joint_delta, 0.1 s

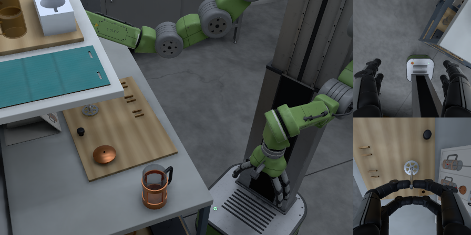R joints 44 35 14 64 120 148 105, 473 -573 997, 1 0 -100, 87 -49 1, 1, tips 19 -9 129, 18 8 130, -18 5 129, -18 -5 129. L joints -8 -33 81 65 123 145 -141, 434 145 987, 1 -2 -100, -2 -100 2, 126, tips 18 74 147, 18 -74 147, -18 -74 147, -18 74 147. Torso joints 796. Base. Camera 1134 373 1901, -57 -44 -69, -65 76 4

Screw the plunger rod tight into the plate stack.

R499493480531485514669499t500515490i500477483m500480484r500520484 L499502500498499501500500 B500500500
